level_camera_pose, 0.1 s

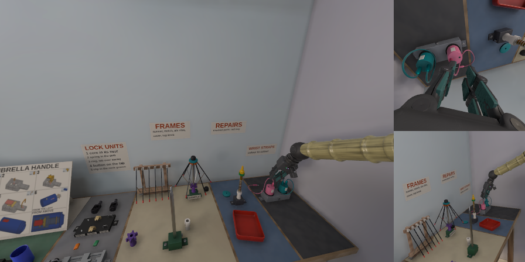R 470 524 684, -18 92 36, -92 -29 28, 25. Base. Camera 706, 0 33 94, 100 0 0
R617631421482592536408471528025 B500500500

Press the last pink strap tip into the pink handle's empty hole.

R615632425483593532414470542025
